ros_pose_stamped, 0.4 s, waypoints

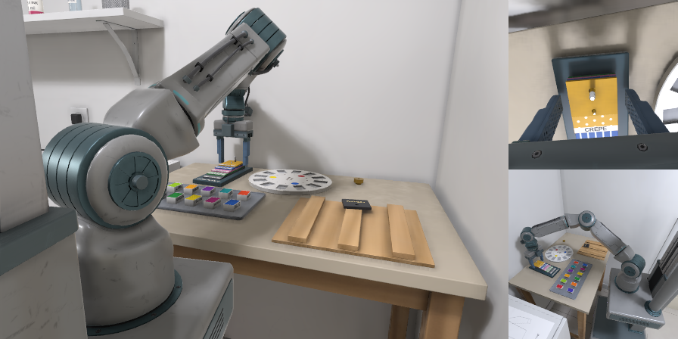R 693 5 40, 0 0 -100, -22 -97 0, 72. Base. Camera -296 -246 255, 96 18 -23, 19 -98 1
pose: {position: {x: 0.6926, y: 0.0050, z: 0.0398}, orientation: {x: -0.994, y: 0.112, z: 0.001, w: 0.000}}
gripper: {position: 0.0720}
base: {forward: 0.0000, left: 0.0000, turn_left: 0.000}

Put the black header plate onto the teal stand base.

pose: {position: {x: 0.6804, y: -0.0096, z: 0.0774}, orientation: {x: -0.985, y: 0.173, z: 0.002, w: 0.000}}
